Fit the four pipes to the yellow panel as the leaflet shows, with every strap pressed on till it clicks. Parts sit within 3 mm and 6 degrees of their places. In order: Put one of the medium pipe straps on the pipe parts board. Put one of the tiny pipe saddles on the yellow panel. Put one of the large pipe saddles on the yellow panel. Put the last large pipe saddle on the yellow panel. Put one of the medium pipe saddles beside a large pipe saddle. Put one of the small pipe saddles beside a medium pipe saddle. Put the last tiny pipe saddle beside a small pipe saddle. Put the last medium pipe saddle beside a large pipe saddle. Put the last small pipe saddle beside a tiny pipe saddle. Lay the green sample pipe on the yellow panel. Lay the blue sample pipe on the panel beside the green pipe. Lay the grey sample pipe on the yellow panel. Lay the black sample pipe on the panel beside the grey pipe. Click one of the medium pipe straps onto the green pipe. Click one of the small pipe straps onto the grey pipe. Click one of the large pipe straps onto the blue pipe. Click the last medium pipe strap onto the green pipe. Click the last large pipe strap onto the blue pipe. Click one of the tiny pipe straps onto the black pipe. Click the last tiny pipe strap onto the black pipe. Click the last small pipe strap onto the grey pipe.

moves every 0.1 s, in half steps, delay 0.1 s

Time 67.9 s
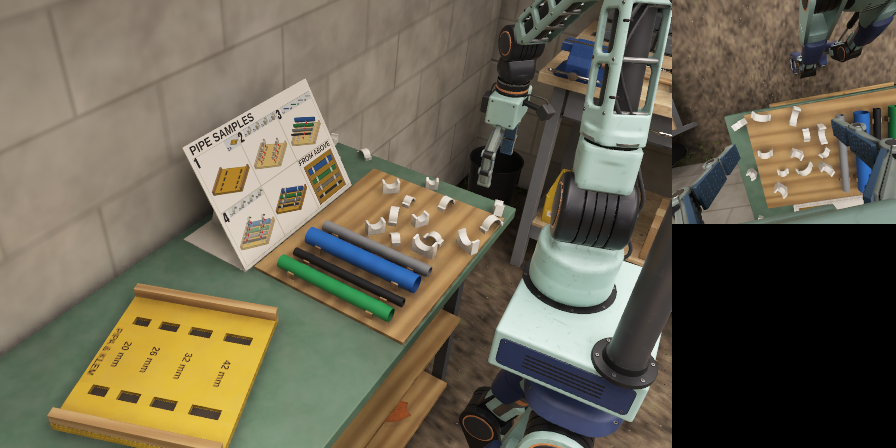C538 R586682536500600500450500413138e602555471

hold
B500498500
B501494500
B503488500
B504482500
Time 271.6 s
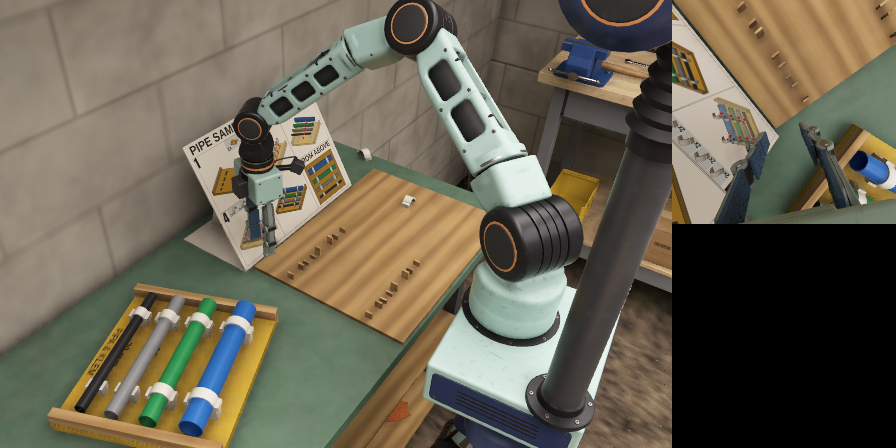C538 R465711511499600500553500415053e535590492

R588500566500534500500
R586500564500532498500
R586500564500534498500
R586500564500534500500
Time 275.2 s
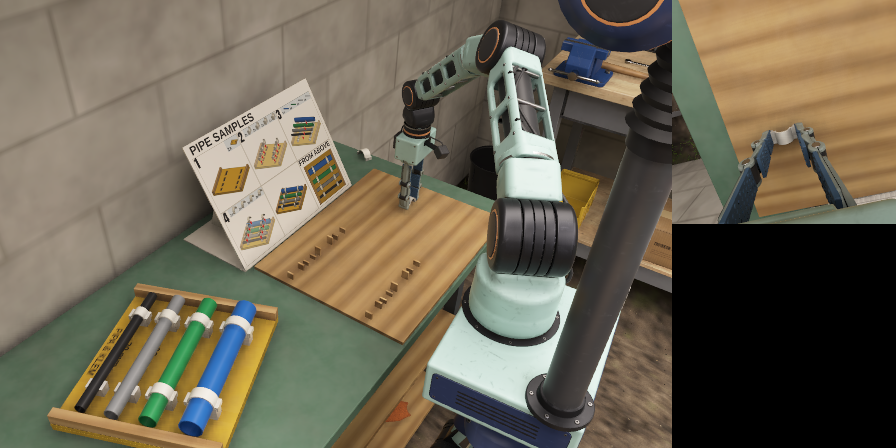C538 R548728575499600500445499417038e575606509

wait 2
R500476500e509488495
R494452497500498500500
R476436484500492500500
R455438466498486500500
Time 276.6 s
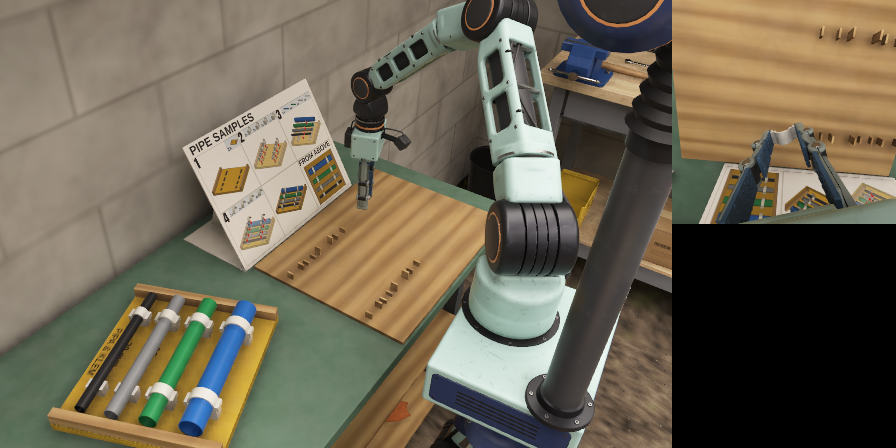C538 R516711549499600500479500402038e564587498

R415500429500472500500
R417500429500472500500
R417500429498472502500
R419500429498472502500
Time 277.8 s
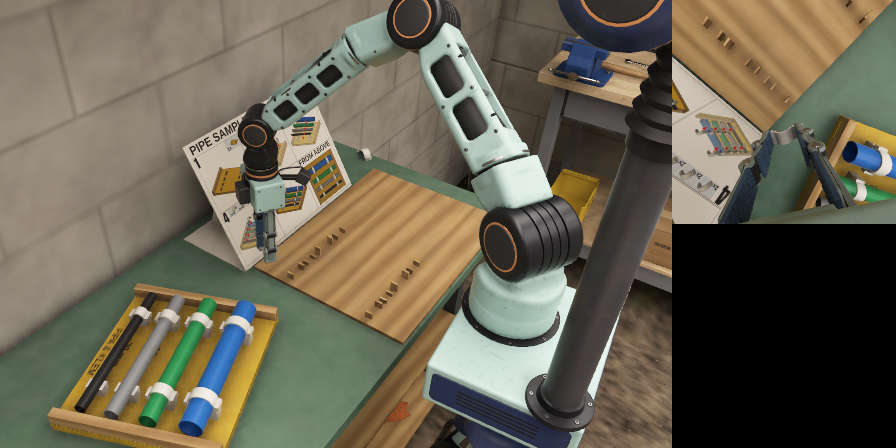C538 R464711501499600499543500410038e532587488

R424502422500470502500e445520478
R426500422500472502500e445522476
R424500420500472502500e444524472
R424500420500472502500e442528470
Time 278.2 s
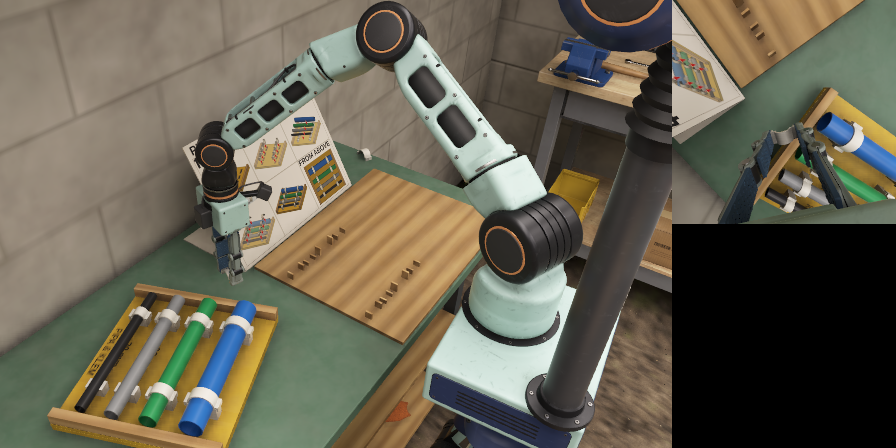C538 R447711483500600499562499421038e520592483

R424500420500470500500e443530468
R426500420502472500500e443532464
R429500419502472502500
R429500417500470502500
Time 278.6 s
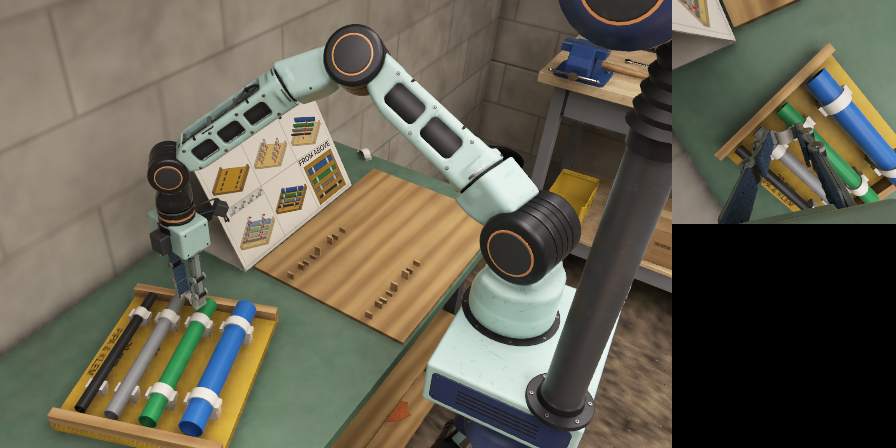C538 R431711466500600499577499436038e507599476

R427500416500472502500
R427502416500472502500
R429502417500472502500
R431504417502472502500
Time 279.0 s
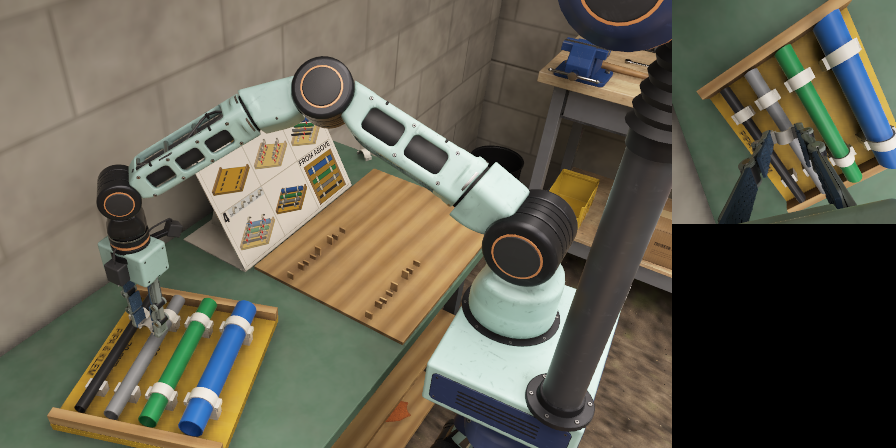C538 R416711447500600499589500455038e495607464

R437510420502472502500
R442516427500476502500
R457526446500482502500
R473530467502488502500
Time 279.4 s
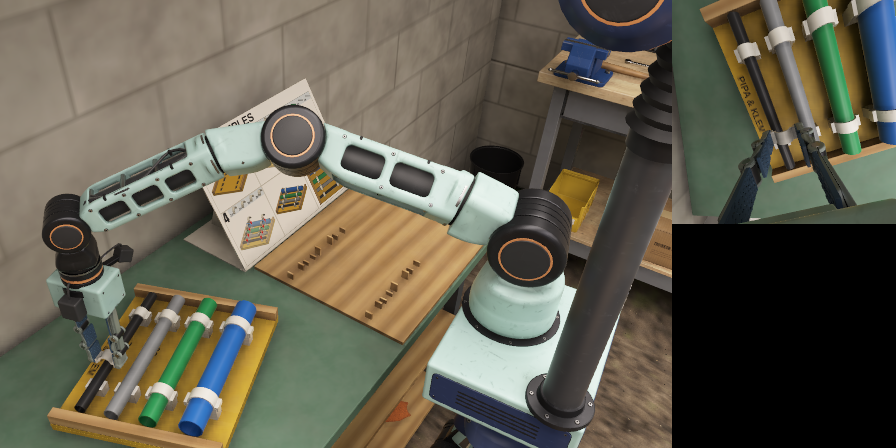C538 R402713430500600499596500474038e485620448

R486520485
hold
hold
hold
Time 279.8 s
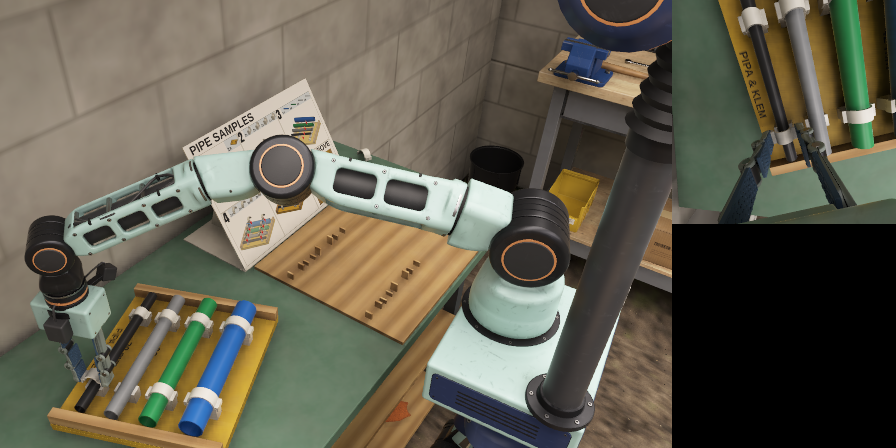C538 R399718425499600500598501479038e482625443

R500508500
R500516500500500498500
R500518500
R500516500
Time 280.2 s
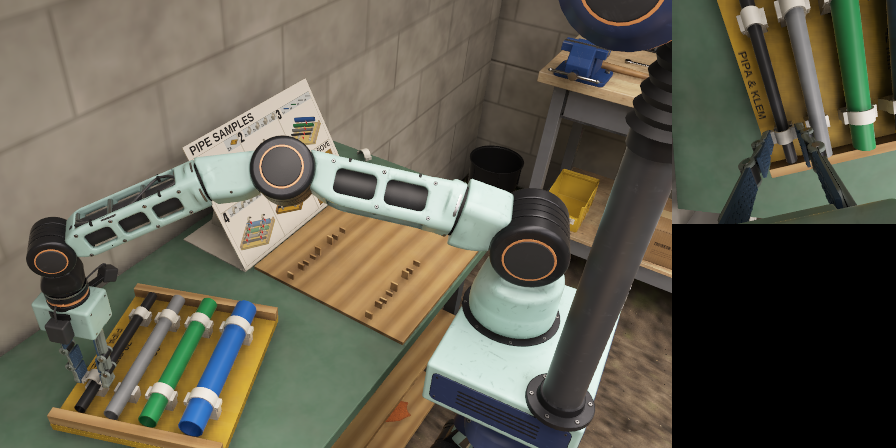C538 R399719425500600499598500479038e482627443

R500516500
R500516500
R500510500
hold
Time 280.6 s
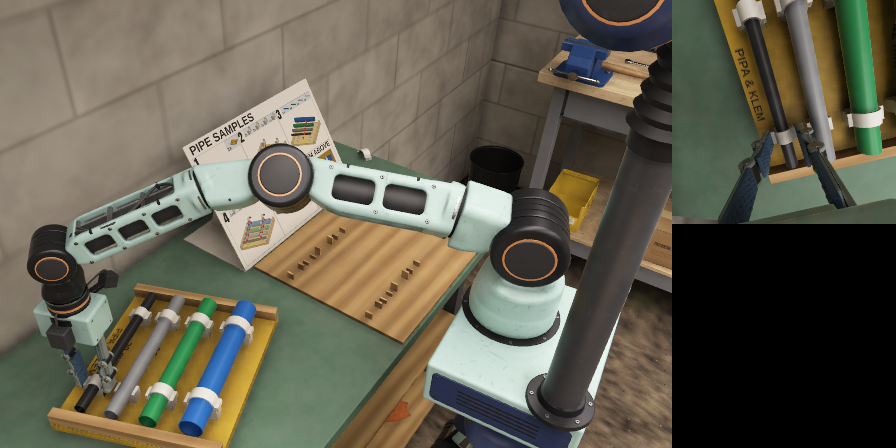C538 R399722425500600500598500479038e482629442

hold
R500504500
R500500500500500500514
R500500500500500500506
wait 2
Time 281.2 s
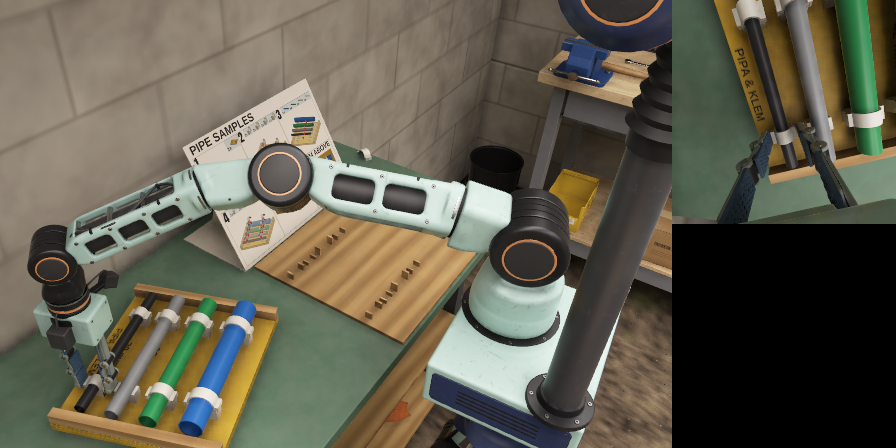C538 R399722425500600500598500479048e482628442

R500496500
R502478502
R509458508498504500500e510472524
R531456530496512501500
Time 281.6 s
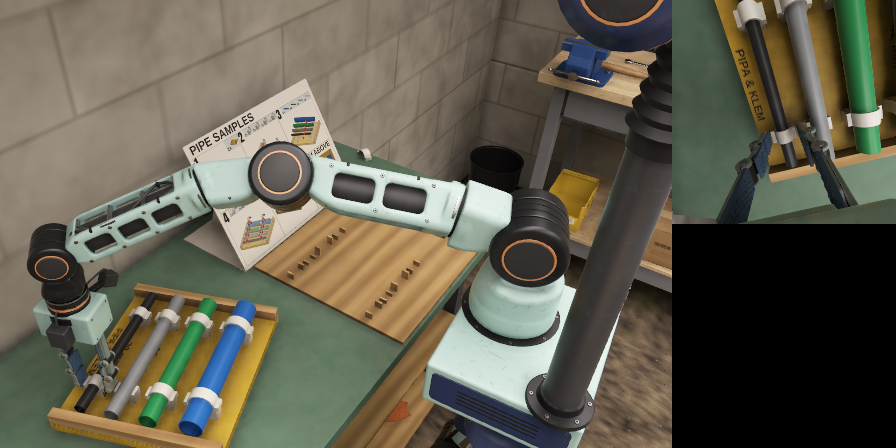C538 R399720425500600500598500479044e482627443

R557466557494522501500
R573478571492528501500
R579486574489530502490
R580492577489530502500
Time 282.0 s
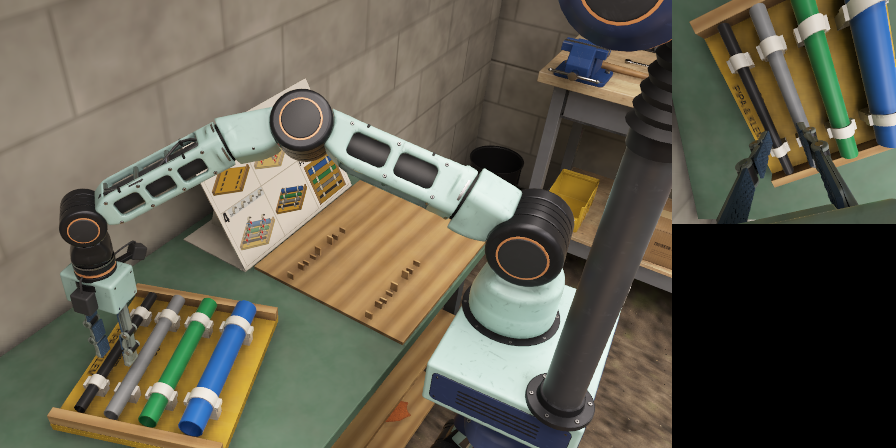C538 R409712436498600496594501465044e491613459

R577494580491530503500
R576496580491530503500e573460569
R575498582491532503500
R573500582491532505500
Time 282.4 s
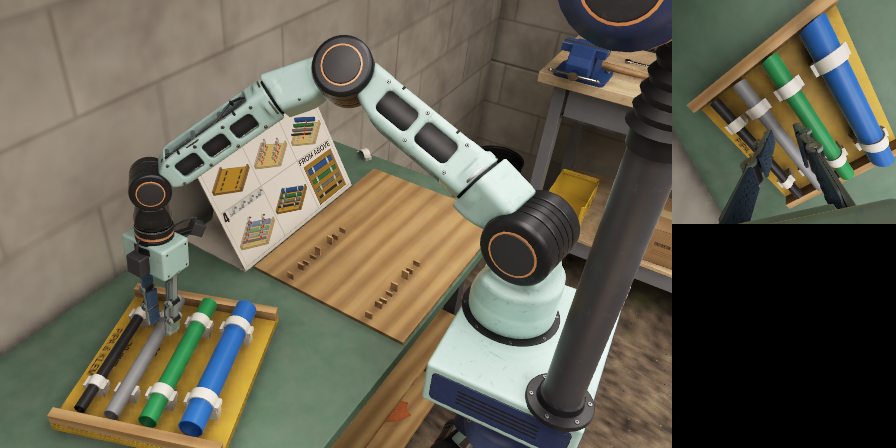C538 R426711453493599491583501445034e506600476

R571500581493530505500
R573500584493530505500
R571500583493530505500
R571500585493530505500
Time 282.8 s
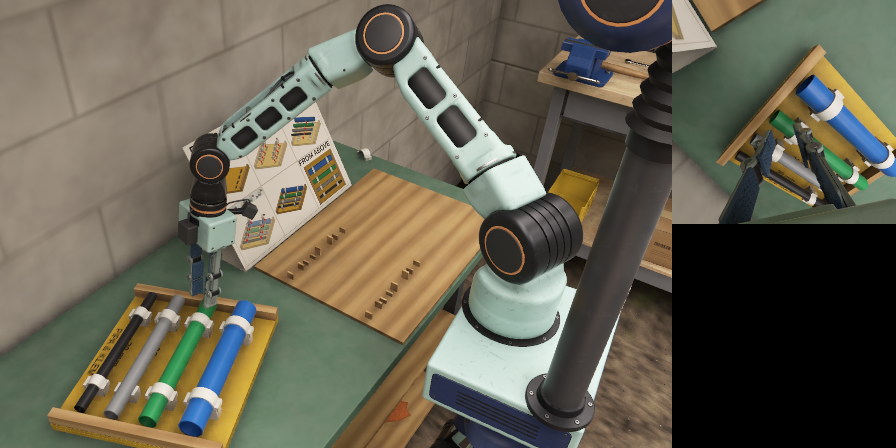C538 R441711471486598487568500427034e523592486

R569500585495530507500e579488534
R566500587495530507500
R566500588495532507500
R564500588497532508500
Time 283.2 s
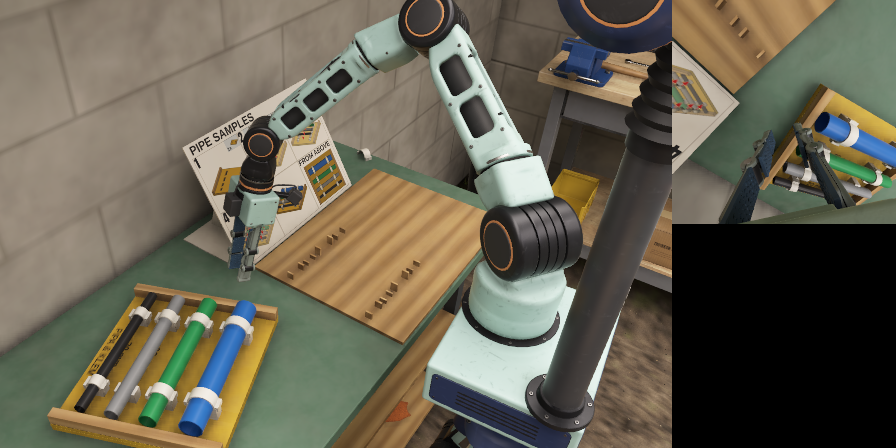C538 R456711490477597487549500413034e541589493

R564500588497530508500
R562500588497530508500
R560502589499530508500
R559502591499532508500
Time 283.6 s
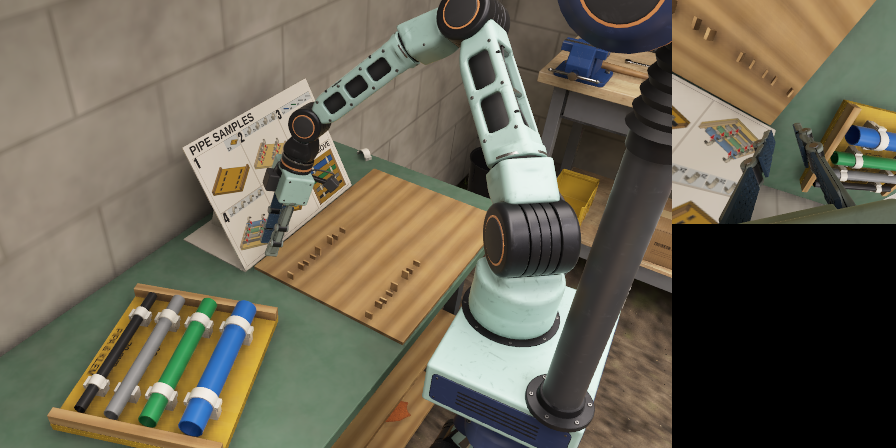C538 R469711510469595490527499404034e556588498

R559500593499532508500
R559500593501530508500e563516513
R559500595501530508500e561518512
R555500595500532510500
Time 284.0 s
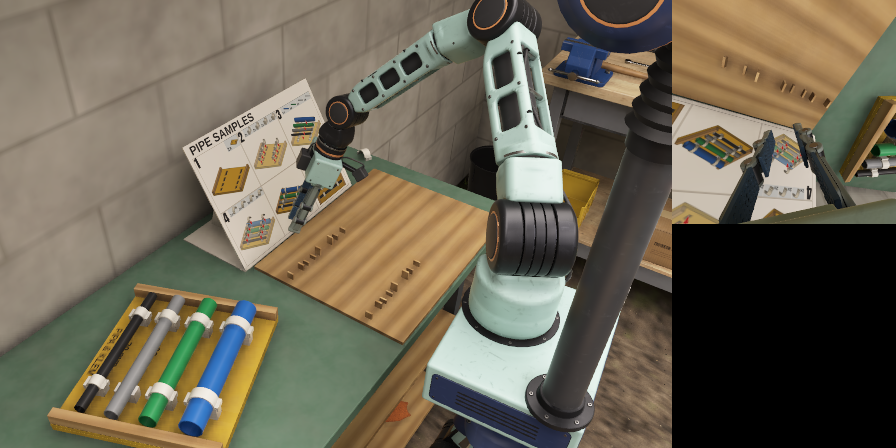C538 R482711531462592498504499400034e570591501

R553500594503532509500
R553500594503530509500
R552500598503530509500
R552500598503532509500
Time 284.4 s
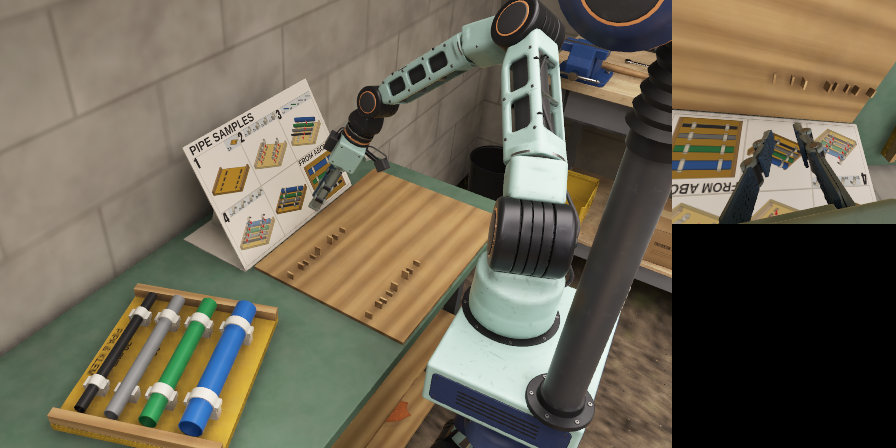C538 R493711552456589508481499402034e580595503

R548500598505532509500
R548500600505532509500
R547500602505532507500
R547500602507532507500
